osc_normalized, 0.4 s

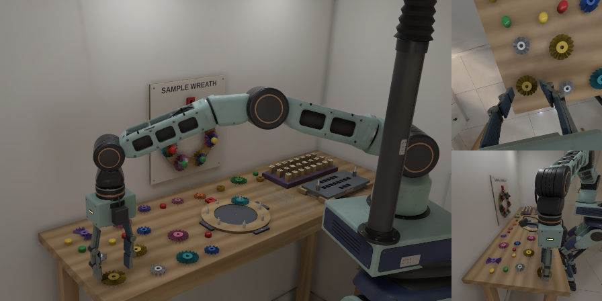R 163 672 820, 0 0 -100, 36 -93 0, 67. Base. Camera -856 788 1490, 88 -33 -35, -33 -94 5

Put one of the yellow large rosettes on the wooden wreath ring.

[0.001, 0.003, -0.087, 0.000, 0.000, 0.000, 0.03, 0.000, 0.000, 0.000]
